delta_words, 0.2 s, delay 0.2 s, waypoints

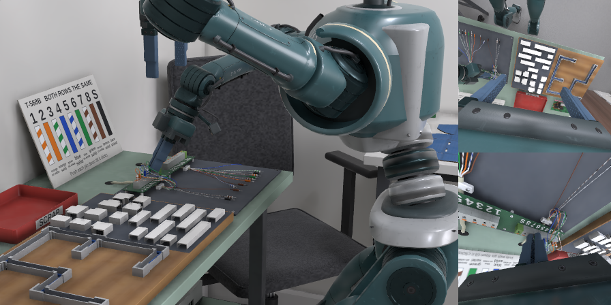R -162 527 1612, -45 87 -19, 40 1 -92, 4. L -109 250 1338, 0 100 0, -34 0 -94, 110. Base. Camera 1376, 0 29 96, 100 -1 0

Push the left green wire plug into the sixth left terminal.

R up 1 tipaway 0 open 7 L up 1 away 1 B499500500
